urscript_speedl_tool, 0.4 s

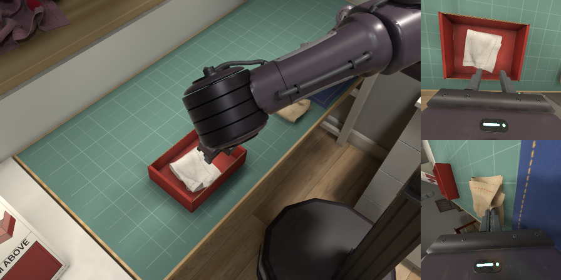R 325 948 921, -51 65 -57, 43 76 48, 2. L 36 862 623, -10 97 20, 67 -9 74, 40. Base. Camera 979, 2 79 61, 100 -3 0

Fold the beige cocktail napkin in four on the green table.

speedl(in_tool([0.001, 0.010, 0.005, 0.02, 0.00, 0.01]), a=5) # right
rq_move(251) # right
speedl(in_tool([0.000, 0.000, 0.000, 0.00, 0.00, 0.00]), a=5) # left
rq_move(161) # left
set_base([0.000, 0.000, 0.000])
